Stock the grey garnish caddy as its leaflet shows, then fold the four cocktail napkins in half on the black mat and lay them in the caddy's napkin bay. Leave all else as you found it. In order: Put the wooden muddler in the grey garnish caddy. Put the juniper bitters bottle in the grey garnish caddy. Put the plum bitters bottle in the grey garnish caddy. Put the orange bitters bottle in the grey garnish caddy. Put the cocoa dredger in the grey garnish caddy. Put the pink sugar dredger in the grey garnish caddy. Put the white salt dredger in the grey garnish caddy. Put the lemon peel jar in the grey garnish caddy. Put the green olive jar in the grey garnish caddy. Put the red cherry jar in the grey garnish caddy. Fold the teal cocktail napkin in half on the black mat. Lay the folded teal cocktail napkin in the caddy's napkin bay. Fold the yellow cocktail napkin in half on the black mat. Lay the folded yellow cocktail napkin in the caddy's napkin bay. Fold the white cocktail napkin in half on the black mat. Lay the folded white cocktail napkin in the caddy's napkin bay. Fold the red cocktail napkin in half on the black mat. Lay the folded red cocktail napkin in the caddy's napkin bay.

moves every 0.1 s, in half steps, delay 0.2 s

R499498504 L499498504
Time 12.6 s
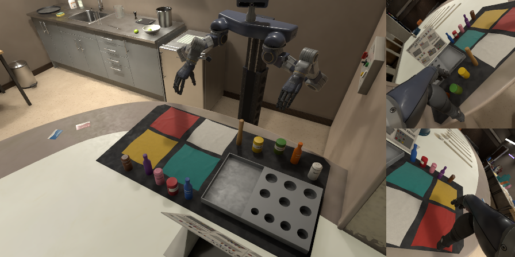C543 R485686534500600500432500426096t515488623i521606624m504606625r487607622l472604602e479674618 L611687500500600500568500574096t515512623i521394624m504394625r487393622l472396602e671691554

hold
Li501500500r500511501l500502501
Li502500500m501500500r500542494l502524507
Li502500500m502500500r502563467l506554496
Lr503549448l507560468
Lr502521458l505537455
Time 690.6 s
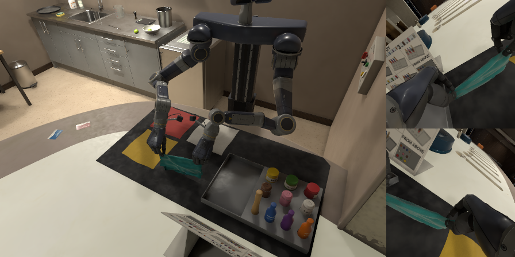C543 R457720442511599494458499409000t515538624i517552625m507545563r490543555l478542550e443679545 L500720428489599504545501589000t515463624i517448624m507455563r490457556l478458551e596685452

hold
R504496501498496502500 L506494503500496500500
R505492497498494502500 L507490503498494500500
R507492495500492502500 L509492508498492500500e499496496
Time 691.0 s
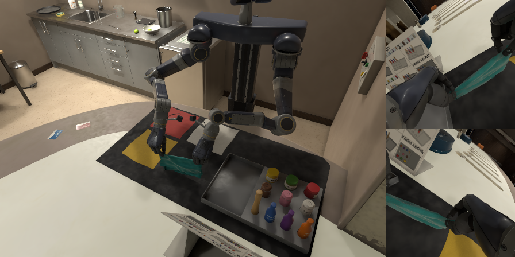C543 R457720442511599494458499409000t515538624i517552625m507545563r490543555l478542550e440674545 L500720428489599504545501589000t515463624i517448624m507455563r490457556l478458551e596685452

R510494492500490502500 L512496512500490500500
R510496490500488502500 L515498515500488500500
R510496488500486502500 L517498519500486498500
R513496486500482502500 L518496522498484498500
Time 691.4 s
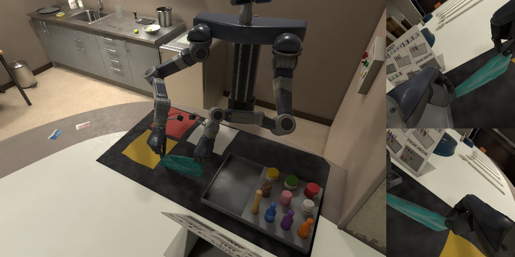C543 R459719440510599494465498407000t515538624i517552625m507545563r490543555l478542550e439673543 L502719430489599503538502592000t515463624i517448624m507455563r490457556l478458551e596685452

R515496485500480502500 L520496524498482498500
R517496483500480502500e492480476 L520496524498480498500
R520496481500480502500 L520498524500478498500
R522496482500480502500 L520498526500478498500
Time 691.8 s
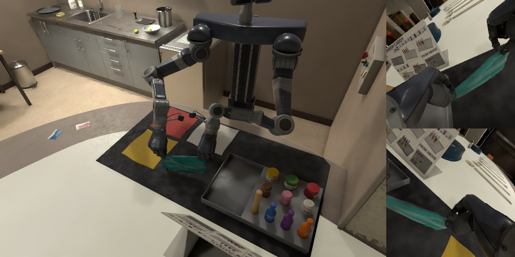C543 R461719437509599495478497403000t515538624i517552625m507545563r490543555l478542550e438669540 L506718434490599501526502597000t515463624i517448624m507455563r490457556l478458551e595687454

R524496480500480502500 L520498526500480498500
R526496480500480502500 L518496526498480498500
R528496483500480502500 L516498525499480496500
R525498484500482502500 L514498523501482496500e481498503
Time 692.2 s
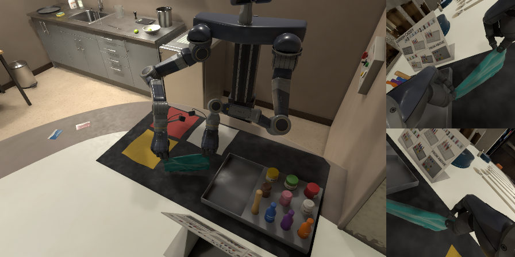C543 R465718432508600497493497400000t515538624i517552625m507545563r490543555l478542550e437667534 L509718440491600499510502599000t515463624i517448624m507455563r490457556l478458551e592689457

R525498484500482502500 L514498521500482498500e486498501
R530498483500482502500 L514498521500484498500
R532500484499484504500 L515500519500484498500
R536500482499484504500 L517502519500484498500
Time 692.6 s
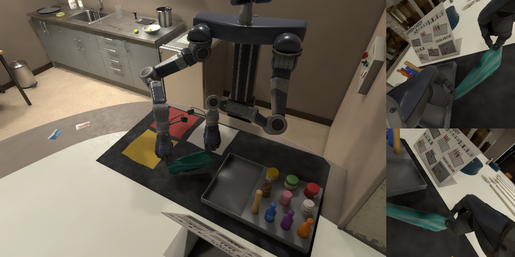C543 R470718428507600498507498400000t515538624i517552625m507545563r490543555l478542550e438665528 L512718444493600498496502600000t515463624i517448624m507455563r490457556l478458551e589689458

R540502481500484502500 L519504520501482496500
R542504481500482502500e511492463 L514504521501482496500e486494497
R544504482499482504500 L512504521500484498500e483444450
R546504482499482504500 L513504519500484498500e480410425
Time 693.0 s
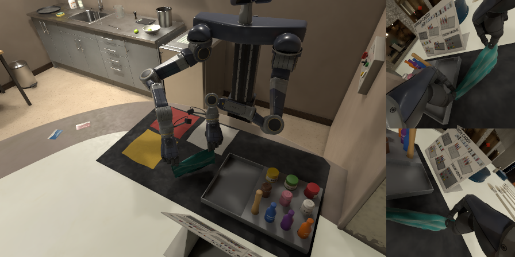C543 R477718424506600499518498402000t515538624i517552625m507545563r490543555l478542550e440665523 L515718448495600497485502599000t515462624i517448624m507455563r490457556l478458551e587691460

R548506483498482502500 L520506512503482496500t501493498i501506498e477408437
R546504484498484502500 L520506512503482496500t501491497i501508497e480434464
R545504486497484504500 L518504514503482496500t501489496i501510496e481460484
R545504488499486504500 L514504513503484496500t501491497i501508497e483474491
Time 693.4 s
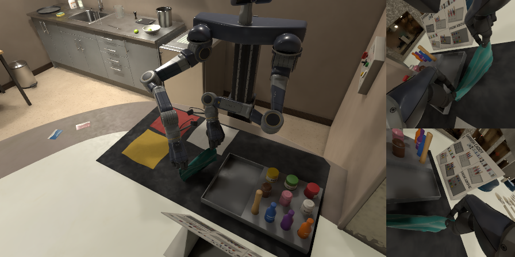C543 R486720420504600499532498405000t515539624i517552625m507545563r490543555l478542550e442664516 L518720451497600497473502596000t515462624i517448624m507455563r490457556l478458551e582676448

R540504491500488502500 L510504510501488496500t501494498i501505498e487478493
R534504492498490502500 L509504508500490498500e491482494
R529504495498492502500 L507504505502490498500e493486495
R521502498500494502500 L505502505e493486495
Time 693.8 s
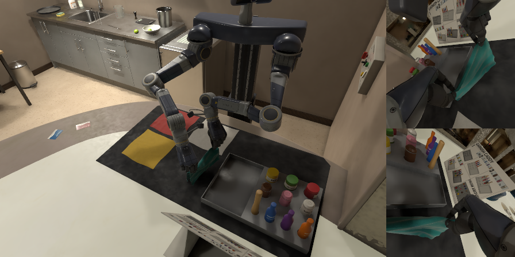C543 R495721417502600499542498409000t515539624i517552625m507545563r490543555l478542550e446664509 L521721454500600498461502592000t515462623i517448624m507455563r490457556l478458551e579669446

R513500498500496500500 L505500505500496500500e494486497
L504500503500498500500
R504498501
hold
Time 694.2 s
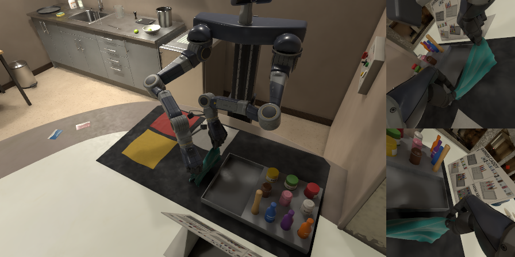C543 R500722415501600498547498412000t515539624i517552625m507545563r490543555l478542550e448664507 L522722454501600498456502590000t515462623i517448624m507455563r490457556l478458551e577666445

L502498502
hold
hold
hold
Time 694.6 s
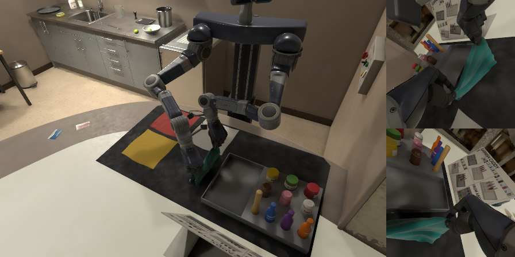C543 R500722415501600498546498411000t515539624i517552625m507545563r490543555l478542550e448664507 L522722454501600499456502590000t515462623i517448624m507455563r490457556l478458551e577666445

hold
R506502501 L506502499
R511504498502500502500 L511504496e508488491
R520508492 L520508493e511476484
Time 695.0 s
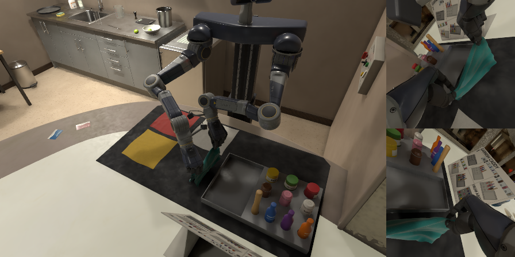C543 R500722415501600498546498411000t515539624i517552625m507545563r490543555l478542550e448664507 L522722454501600499456502590000t515462623i517448624m507455563r490457556l478458551e577666445

R527510489 L527510489e516470481
R529510487 L529512485e522472482
R531510486 L531512486e525484486
R531512486 L531510486
